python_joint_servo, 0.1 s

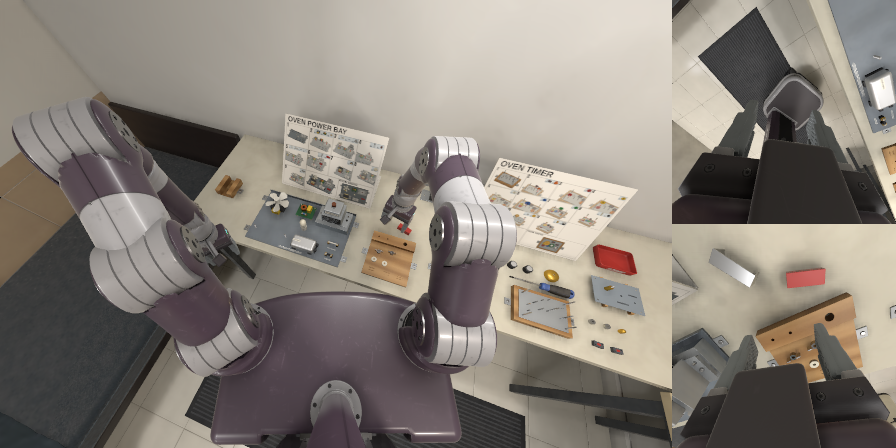R joints 4 46 39 73 0 22 29, 478 -226 97, 0 1 -100, -56 -83 -1, 72. L joints 31 26 22 124 2 7 -6, 312 329 208, 0 1 -100, 47 -88 -1, 62. Torso joints 906. Base. Camera 21 -11 908, 49 0 -87, -1 -100 -1
right.servo_j([0.078, 0.799, 0.676, 1.281, 0.008, 0.376, 0.514])
right.gripper.move(0.072)
left.servo_j([0.549, 0.459, 0.380, 2.169, 0.039, 0.125, -0.098])
left.gripper.move(0.062)
torso.move(0.906)
base.move(0.000, 0.000, 0.000)

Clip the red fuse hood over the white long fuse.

right.servo_j([0.167, 0.879, 0.627, 1.195, -0.009, 0.431, 0.491])
left.servo_j([0.549, 0.460, 0.380, 2.168, 0.035, 0.125, -0.094])
